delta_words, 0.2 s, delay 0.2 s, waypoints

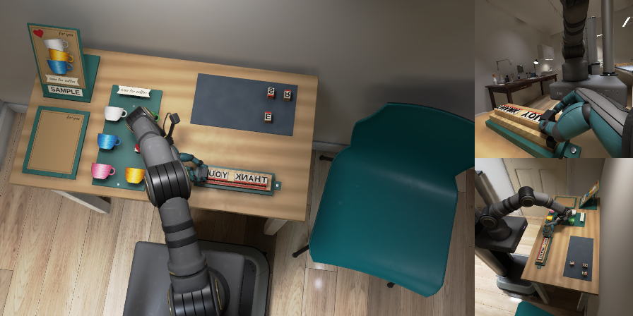R -85 1220 271, 84 53 -13, 0 -24 -97, 8, tips 20 27 103, 12 57 105, 5 37 52. Base. Camera 2068, 1 97 25, 100 -1 0

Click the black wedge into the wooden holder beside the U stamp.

R right 1 down 2 tipaway 1 cw 1 tipleft 2 close 8t497530484i508462478m500500501 B500500500
